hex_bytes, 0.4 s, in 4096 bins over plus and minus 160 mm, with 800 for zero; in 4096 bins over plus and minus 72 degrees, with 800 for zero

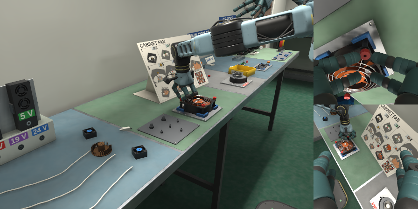R 411 75 1234, -77 60 -21, -32 -9 94, 112, tips 19 -66 131, 19 66 131, -19 66 131, -19 -66 131. L 124 412 1019, 13 99 7, -45 0 90, 14, tips 19 15 109, 19 -15 109, -19 -14 109, -19 15 109. Base. Camera 462, 0 39 92, 100 0 0

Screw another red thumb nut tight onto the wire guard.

8008008008008008000008008008008008008008008008008008008008608BC7F47357FF29BE04800800800800800800800800800800800800800800800
